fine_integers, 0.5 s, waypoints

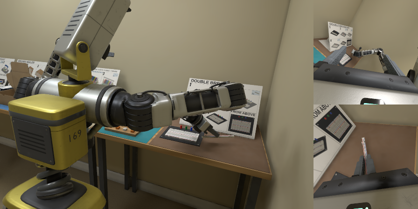R 496 -414 58, 39 -70 -60, -87 -49 0, 8. L 366 106 431, 31 -95 -7, -85 -31 42, 110. Base. Camera -423 -450 473, 89 34 -30, 37 -93 4
49599,-41422,5833,21247,-12390,10678,829,36557,10577,43119,16140,-7051,10909,11000,0,0,0

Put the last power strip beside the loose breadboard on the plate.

50761,-38021,6394,25733,-6043,12783,0,36561,10607,43113,16143,-7046,10913,11000,-2,3,3
